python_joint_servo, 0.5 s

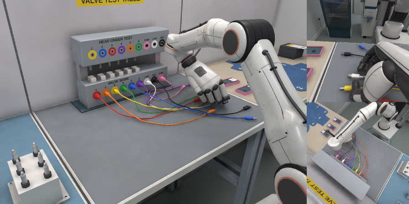R joints 10 43 67 -80 140 136, 565 -237 862, -8 -50 -86, -99 16 0, 16, tips 24 38 157, 25 89 156, 9 62 105, -14 57 94, -31 56 84. Torso joints 357. Base. Camera -83 460 1312, 77 -45 -45, -50 -87 1
arm.servo_j([0.169, 0.745, 1.173, -1.394, 2.449, 2.367])
arm.gripper.move(0.016)
arm.move_thumb(0.024, 0.038, 0.157)
arm.move_index(0.025, 0.089, 0.156)
arm.move_middle(0.009, 0.062, 0.105)
arm.move_ring(-0.014, 0.057, 0.094)
arm.move_little(-0.031, 0.056, 0.084)
torso.move(0.357)
base.move(0.000, 0.000, 0.000)

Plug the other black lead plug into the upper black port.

arm.servo_j([0.168, 0.523, 1.440, -1.304, 2.263, 2.430])
arm.gripper.move(0.009)
arm.move_thumb(0.025, 0.044, 0.155)
arm.move_index(0.025, 0.088, 0.156)
arm.move_middle(0.009, 0.061, 0.105)
arm.move_little(-0.030, 0.056, 0.084)
